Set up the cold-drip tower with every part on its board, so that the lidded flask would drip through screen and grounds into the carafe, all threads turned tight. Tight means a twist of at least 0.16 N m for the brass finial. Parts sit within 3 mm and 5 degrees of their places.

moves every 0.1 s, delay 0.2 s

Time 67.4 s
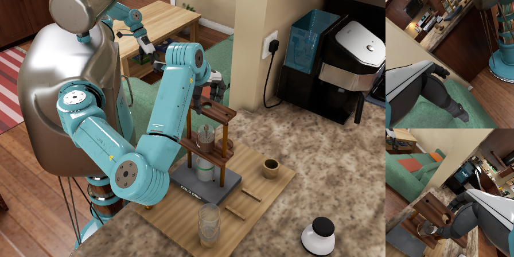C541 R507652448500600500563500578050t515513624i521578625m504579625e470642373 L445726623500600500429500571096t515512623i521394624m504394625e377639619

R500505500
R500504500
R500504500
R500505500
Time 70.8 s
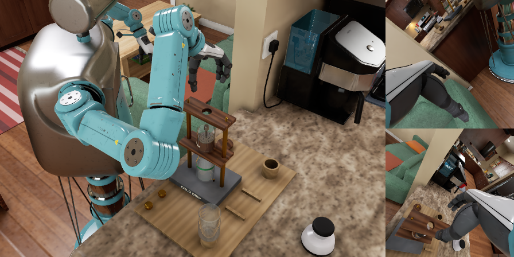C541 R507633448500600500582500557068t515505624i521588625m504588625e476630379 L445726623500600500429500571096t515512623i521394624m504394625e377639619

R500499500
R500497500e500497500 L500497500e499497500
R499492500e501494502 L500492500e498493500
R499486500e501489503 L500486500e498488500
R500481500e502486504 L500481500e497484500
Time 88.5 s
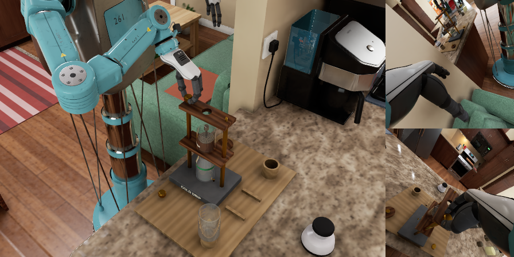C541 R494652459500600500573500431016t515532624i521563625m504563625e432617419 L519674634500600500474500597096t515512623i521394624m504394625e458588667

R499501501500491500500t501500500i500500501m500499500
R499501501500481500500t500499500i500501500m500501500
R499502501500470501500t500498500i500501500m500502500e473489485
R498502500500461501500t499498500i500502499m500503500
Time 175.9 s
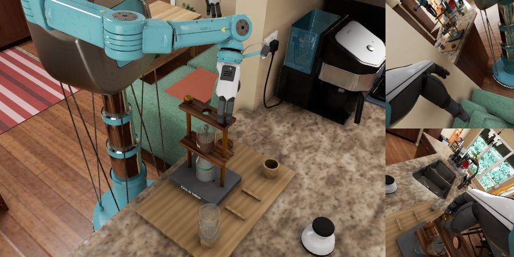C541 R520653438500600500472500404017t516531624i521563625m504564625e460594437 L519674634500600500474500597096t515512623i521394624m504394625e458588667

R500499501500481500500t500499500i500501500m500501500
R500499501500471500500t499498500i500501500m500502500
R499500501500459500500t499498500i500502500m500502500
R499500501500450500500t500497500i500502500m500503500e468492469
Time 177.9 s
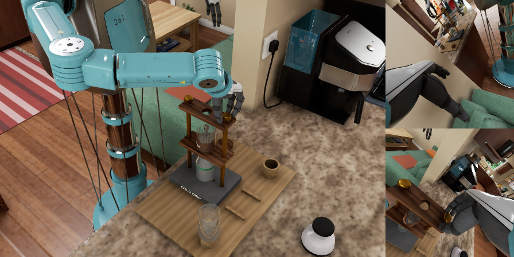C541 R519653437499600500550500587030t516525624i521569625m504570625e442601421 L519674634500600500474500597096t515512623i521394624m504394625e458588667

R500499500499477500500
hold
R499500498
hold
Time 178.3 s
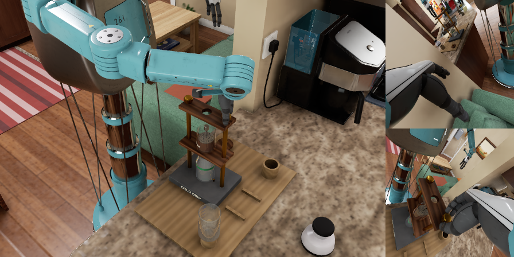C541 R519652438500600501506499600030t516525624i521569625m504570625e454601431 L520674634500600500474500597096t515512623i521394624m504394625e458588667

hold
R501500500500500500500
hold
hold
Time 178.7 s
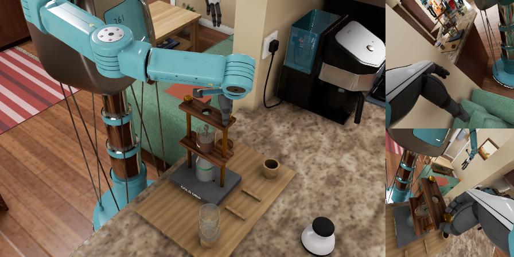C541 R519653437500600500506500600030t516525624i521569625m504570625e454600431 L519674634500600500474500597096t515512623i521394624m504394625e458588667

hold
hold
hold
R500501500
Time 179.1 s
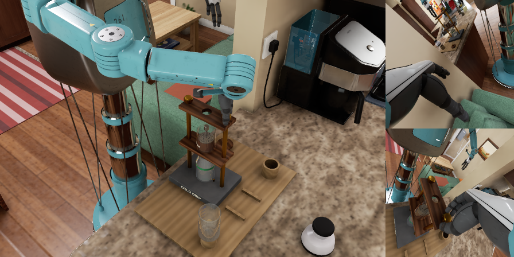C541 R519652437500600500506500600030t516525624i521569625m504570625e454600431 L519674634500600500474500597096t515512623i521394624m504394625e458588667

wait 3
R500500500500501500500t500505500i500494500m500494500
R499500500500503500500t500511500i500489500m500489500
R499500500500505500500t499509500i500490500m500491500
R499500500500508500500t500504499i500498499m501499499
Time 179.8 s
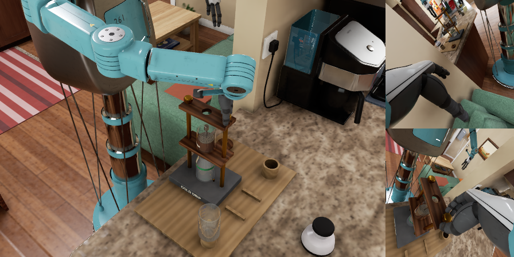C541 R519653437500600500507500600025t516527624i521567626m504567625e453601430 L519674634500600500474500597096t515512623i521394624m504394625e458588667

R500501500500516500500t500507497i499497498m501500498
R500501500500526500500t501512496i499495497m501498498
R500500500500538500500t501510497e461498471
R500499501500547500500t501508498m500496499
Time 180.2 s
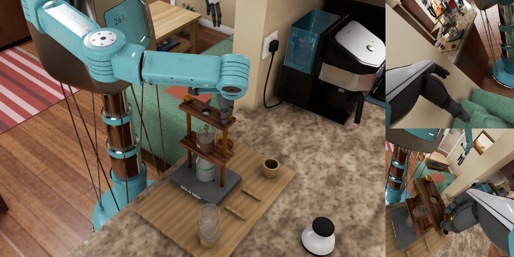C541 R519653438500600499525501597018t515531624i521563625m504564625e446602424 L519674634500600500474500597096t515512623i521394624m504394625e458588667

R500499501500548499500t501506499i500495499
R501499501501546499500t502507498i500494499
R501499500501543499500t502509498
R501499500500541499500t502510497i499494498
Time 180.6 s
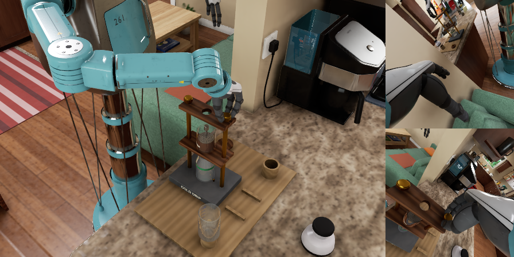C541 R519653438499600499578501562017t515532624i521563625m504564625e430599414 L519674634500600500474500597096t515512623i521394624m504394625e457588667

R500500500500540500500
R501500500501542500500m500495498
R501499500500544500500
R501499500500547500500
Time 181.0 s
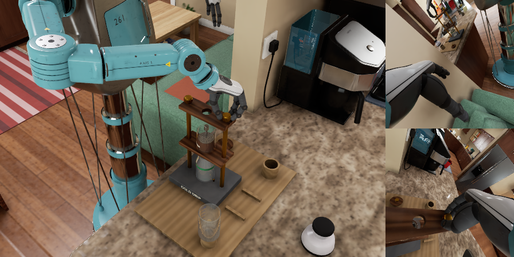C541 R519653439500600500600501507016t515532624i521563625m504564625e427595413 L519674634500600500474500597096t515512623i521394624m504394625e457588667

R501499499500551500500
R501499499500553500500
R501499499499554500500e539502524
R501499499499555500500
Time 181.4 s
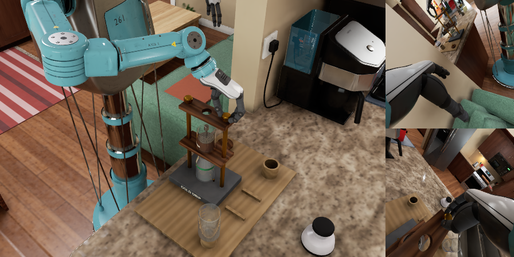C541 R520653439499600500581501442016t516532624i521563625m504564625e438596418 L519674634500600500474500597096t515512623i521394624m504394625e457588667

R501499499499554500500t500507498m500496498e538504531
R500499499499550500500t501508498m500496499
R499499499499544500500t501509497e527496528
R499499500500532500500e519489521
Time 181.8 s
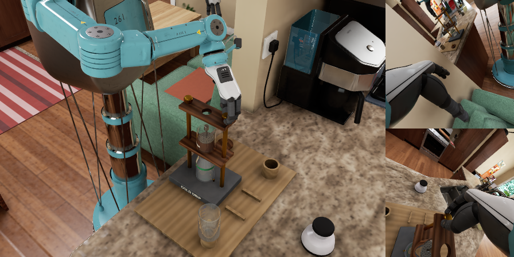C541 R520653438500600500516500401017t516532624i521563625m504564625e454598430 L519674634500600500474500597096t515512623i521394624m504394625e458588667

R499499500500516500500
Rt500506499i500496499m500497499
Rt500507499i500495499
Rt500508498m500496498
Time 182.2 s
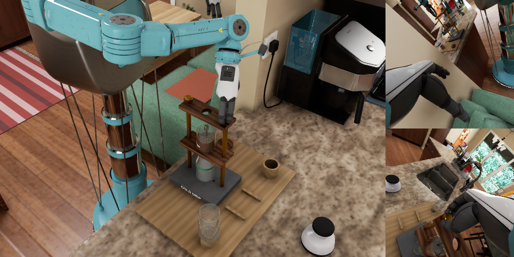C541 R520653438500600500478500402017t516532624i521563625m504564625e459595436 L520674634500600500474500597096t515512623i521394624m504394625e457588667

Rt500510497i500494498
hold
Rt500510497i499492498m500495498
hold
R499499500500497500500t500506499i500496499m500497499
R499499500500494500500t500501500i501500500m501500500
R499499501500487500500t500499500i500501500m500501500
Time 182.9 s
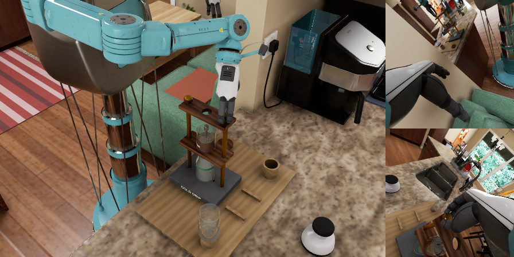C541 R520653438500600500478500402016t516532624i521563625m504564625e459595436 L519674634500600500474500597096t515512623i521394624m504394625e458588667

R499499501500477500500t500499500i500502500m500502500
R500500500500467500500t499498500i500502500m500503500
R499500500500458500500t499497500i500502500m500503500e472491473
R499500501500453500500t499496500i500503500m500503500
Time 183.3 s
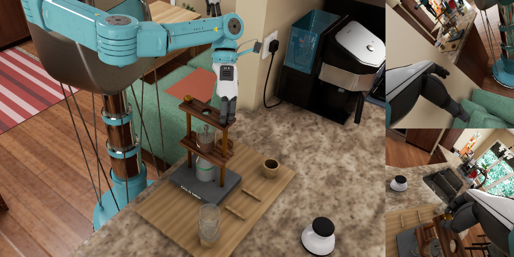C541 R520653438500600500503500400020t517530624i522565626m504565625e453594430 L519674634500600500474500597096t515512623i521394624m504394625e458588667

R498500501501451500500
R499500500501451500500t499497500e465497476
R499500500500452500500m500501500
R499500500500452500500i499501500
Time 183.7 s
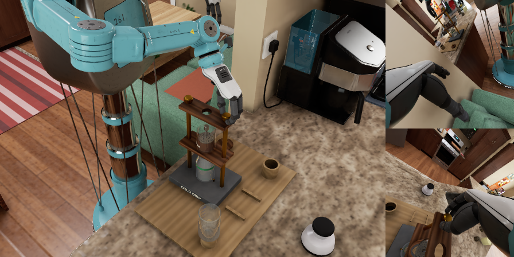C541 R520653439499600500566500425027t516526624i522568626m504568625e439592419 L519674634500600500474500597096t515512623i521394624m504394625e458588667

R499501500501453500500
R499499499501455500500e482495491
R499499498501458500500
R501499498501461499500
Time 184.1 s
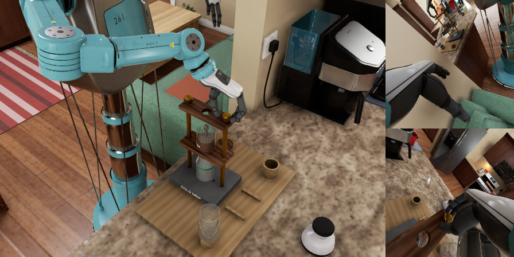C541 R519653439499600499599501484029t515525624i521569626m504569625e429591413 L519674634500600500474500597096t515512623i521394624m504394625e458588667

R501500499501462499500
R500500499500461500500e509521504
R499500500500459500500
R499502499500456500500
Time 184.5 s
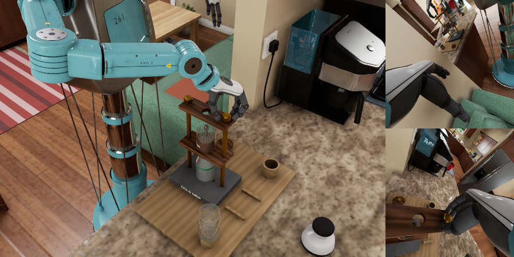C541 R519653438500600500592500540029t515525624i521569626m504569625e429595413 L519674634500600500474500597096t515512623i521394624m504394625e458588667

R500501499500454500500
R500500500500457500500
R500500501500466500500
R500500500499481500500
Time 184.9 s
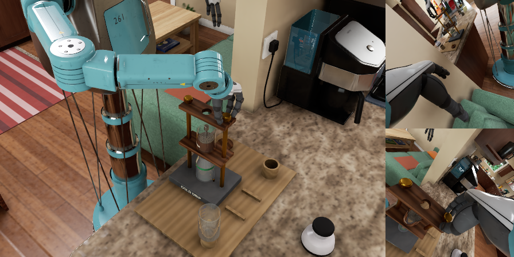C541 R519653438500600501550500587029t515525624i521569626m504569625e442601421 L519674634500600500474500597096t515512623i521394624m504394625e458587667

hold
hold
R499500499500500500500
R500500500
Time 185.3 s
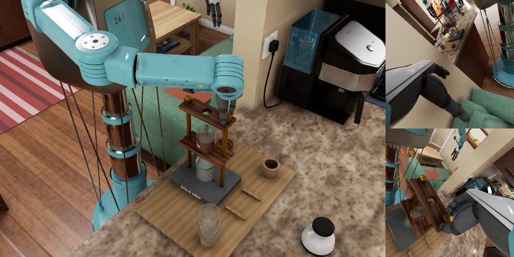C541 R519653438500600500528500596029t515525624i521569626m504569625e447601424 L519674634500600500474500597096t515512623i521394624m504394625e458587667

hold
hold
hold
R500500499500502500500t500504500i500495500m500496500
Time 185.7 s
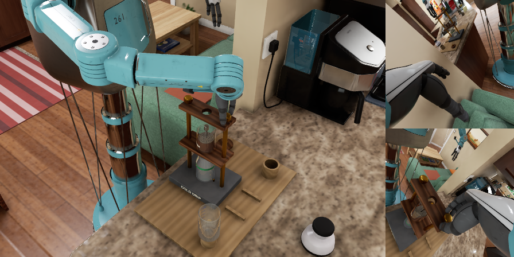C541 R519653438500600500528500596029t515525624i521569626m504569625e447601424 L519674634500600500474500597096t515512623i521394624m504394625e458587667

R501500499500503500500t500510500i500489500m500491500
R501500500500505500500i500490500m500491500
R500500500500508500500t500505499i500497499m500499500
R500500500500516500500t500507498i500497498m501500499
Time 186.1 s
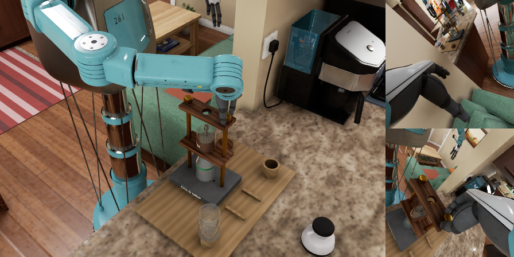C541 R519653438500600500532500595018t515530625i521563626m504563626e446601424 L519674634500600500474500597096t515512623i521394624m504394625e458587667

R500500500500523500500t501511496i500495497m501499498
R500500500500523499500m500497498e479496485
R500500500500519499500t502511497i499492498m500494498
R500499501500517500500
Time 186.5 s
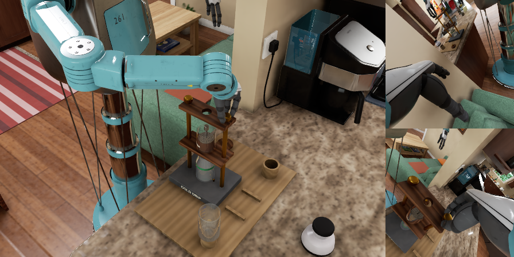C541 R519653438500600500557500582017t515532624i522563625m504565625e438601418 L519674634500600500474500597096t515512623i521394624m504394625e458588667

R501499501500516500500
R500499500500516500500
R500499500500516500500
R500500500500522500500
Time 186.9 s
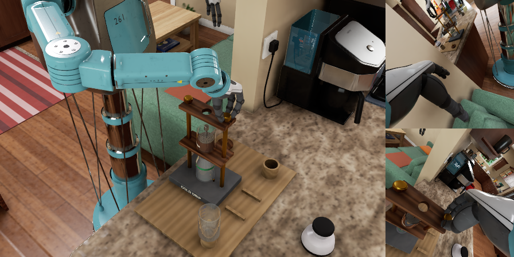C541 R519653438500600500575500567017t515531624i521562625m504564625e432599415 L519674634500600500474500597096t515512623i521394624m504394625e458588667

R500500500500531500500e488487494
R500500500500538500500 Le500501500
R500500500500540500500
R500500500500539500500
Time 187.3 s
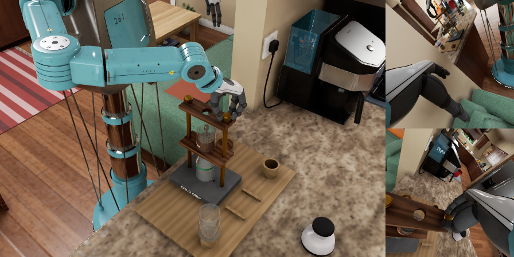C541 R519653438500600499595501531017t515532624i521562625m504564625e428595413 L519674634500600500474500597096t515512623i521394624m504394625e458588667

R501500500500541500500
R501500500500547500500
R501500500500551500500
R501500500500553499500
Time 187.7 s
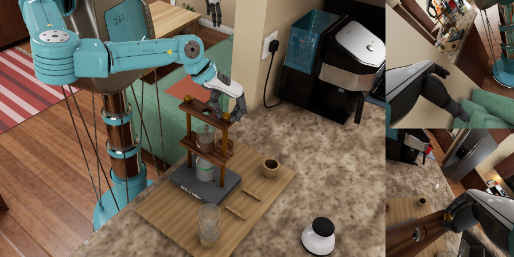C541 R519653439499600500596501470016t515532624i521562626m504564625e431594414 L519674634500600500474500597096t515512623i521394624m504394625e458588667

R501499499500550499500
R500499499500537500500e528500518
R500499500500524500500
R500499500499518500500
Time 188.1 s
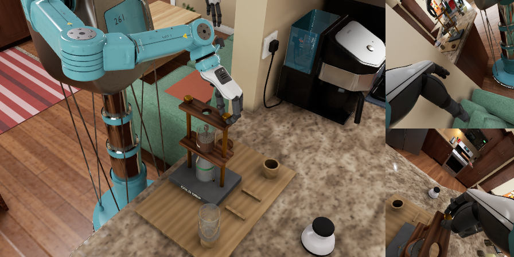C541 R520653438500600500556500417017t516532624i521562626m504564625e443595421 L519674634500600500474500597096t515512623i521394624m504394625e458588667

R500499500500518500500
R500499500500518501500
R500499500500519501500
R500499499500526500500
